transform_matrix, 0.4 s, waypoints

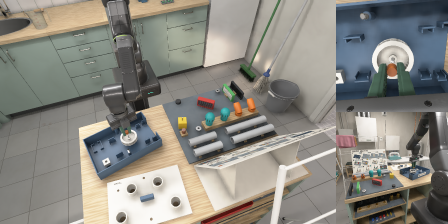R 515 -138 91, 1 0 -100, -22 97 0, 15. Base. Camera 1084 -108 800, -64 19 -74, 33 94 -5
matrix: -0.975 -0.223 0.006 0.515 -0.223 0.975 0.000 -0.138 -0.005 -0.001 -1.000 0.091; gripper: 0.015
base: 0.000 0.000 0.000

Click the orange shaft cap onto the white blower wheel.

matrix: -0.976 -0.219 0.003 0.515 -0.219 0.976 0.000 -0.137 -0.002 -0.001 -1.000 0.087; gripper: 0.000
